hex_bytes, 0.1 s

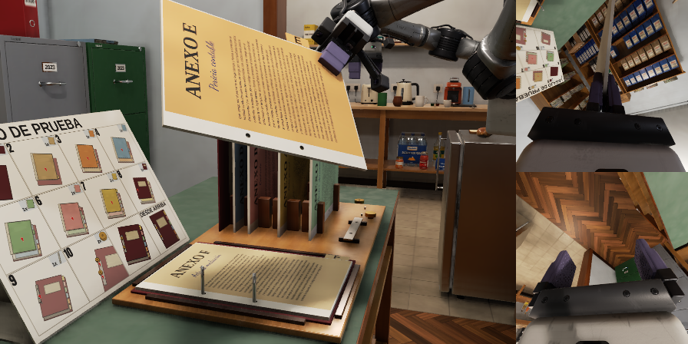R 343 10 1611, 0 100 0, -76 0 -65, 94. L 109 -8 789, -39 47 -79, 49 -63 -61, 5. Base. Camera 340, 0 20 98, 100 0 0

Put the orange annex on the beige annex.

80080080080080080000088678D8517E175790AFEA800800800
